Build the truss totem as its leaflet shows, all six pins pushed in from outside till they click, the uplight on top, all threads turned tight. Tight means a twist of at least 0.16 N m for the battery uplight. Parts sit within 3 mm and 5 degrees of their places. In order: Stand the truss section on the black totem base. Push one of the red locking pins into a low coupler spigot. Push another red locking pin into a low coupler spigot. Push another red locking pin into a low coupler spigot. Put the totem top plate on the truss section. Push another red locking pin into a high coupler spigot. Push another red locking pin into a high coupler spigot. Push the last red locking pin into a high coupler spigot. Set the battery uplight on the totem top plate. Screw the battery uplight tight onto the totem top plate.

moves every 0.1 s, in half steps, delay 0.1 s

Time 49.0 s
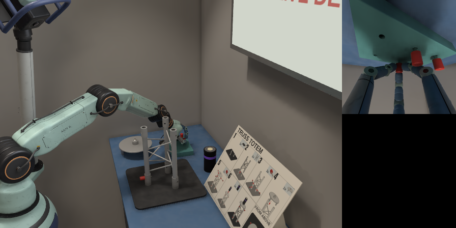C524 R511702628549576542474467591013t500486646i513508646m488507646e431613542

R500466500t500512494i485491491m515492491
R499454496501504504500i484491491
R499452490500510508500m515491491
R503462474500522516500t500512494
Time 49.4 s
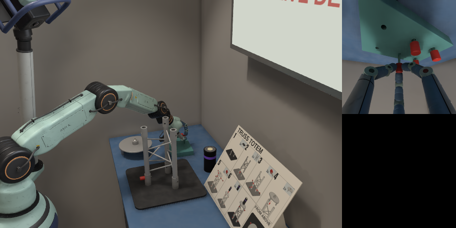C524 R511696628549577541475467591012t500486646i513507646m488507646e431609541

R505472457503538526500i485491491
R506482440506554538500
R506486426509564547500
R505488420511568555500
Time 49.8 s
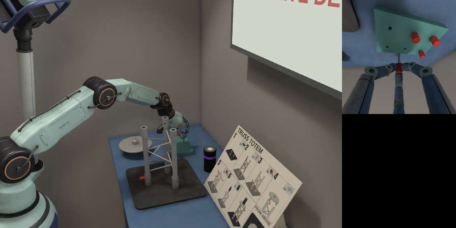C524 R511690619544584531507462592012t500486646i513507646m488506646e431604538

R504486418515568560500
R506482417521564563500
R511478412526562565500
R521476403533552566500
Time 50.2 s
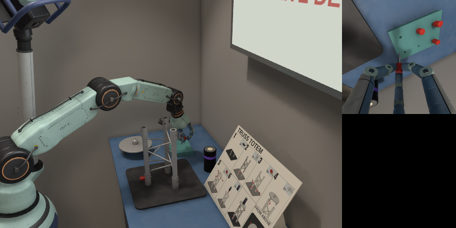C524 R512687601518595526564468570012t500486646i513507646m488506646e437603530

R532474391540544564500
R540482381542532553500
R541496377538520541500
R534516374533510530500
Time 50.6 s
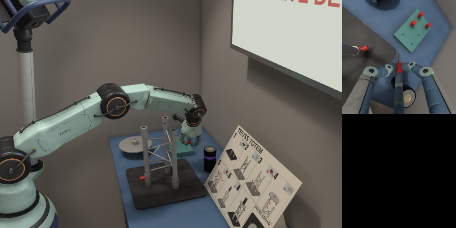C524 R517682579489586549592490538012t500486646i513507646m488506646e448604512

R522532376527502522500
R506546378521496517500
R491554386516492514500
R478558398514490513500i485490491m514492492
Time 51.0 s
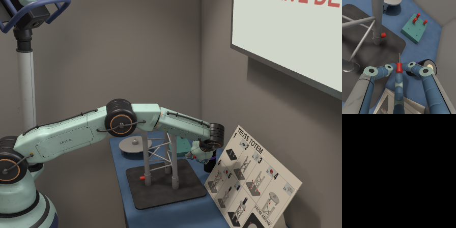C524 R521688553477571566594499534012t500486646i513507646m488506646e456612494

R470558407512490513500
R469548426507490510500
R472538445505490509500
R480526464502492508500
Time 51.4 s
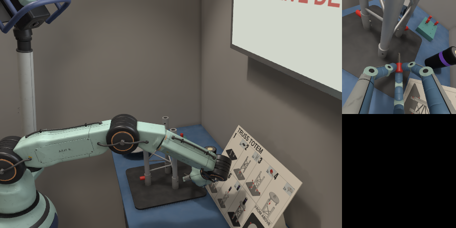C524 R515699533466563570591504540012t500486646i513507646m488506646e459621483

R486518479
R492510488501498502500
R495506491501498502500
hold
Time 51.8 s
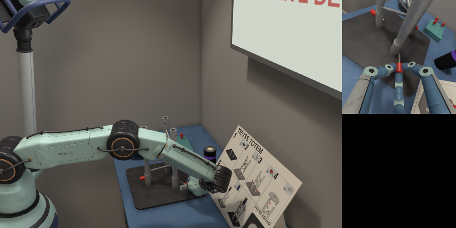C524 R511704527461560570590507544012t500486646i513507646m488506646e459624480

R498500499
R498500501
hold
hold
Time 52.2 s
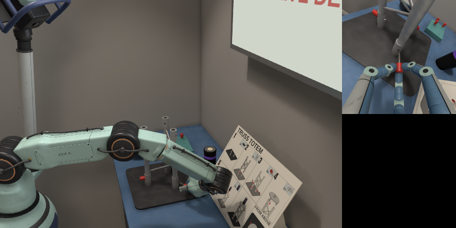C524 R511704526461560569589507544012t500486646i513507646m488506646e460624480

R495502504502500501500
R490504507505500503500
R488504510503500503500
R490502509
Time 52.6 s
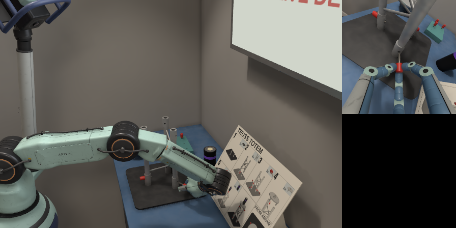C524 R510705527460558571589508545012t500486646i513507646m488506646e460624480

R490500509
R492500508
R494498508
R493500506
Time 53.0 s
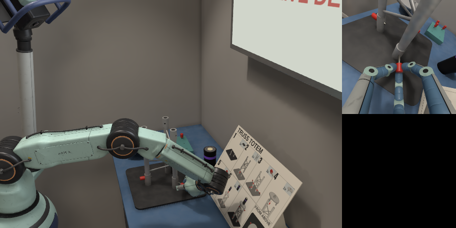C524 R508705529460558571589508545012t500486646i513507646m488506646e459623481

R495500504
hold
hold
R492500508t500515492i482488488m516491490
